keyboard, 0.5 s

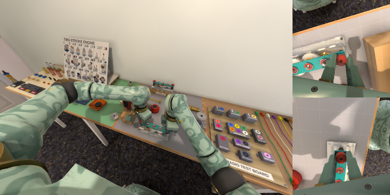R 116 498 254, -1 100 -1, -5 -1 -100, 22. L -26 497 306, 0 100 1, -66 0 75, 21. Base. Head 20 45. Camera 560, 0 71 71, 100 0 0

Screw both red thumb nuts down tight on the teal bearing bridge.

R> e37 z15 L> w1 e37 z15
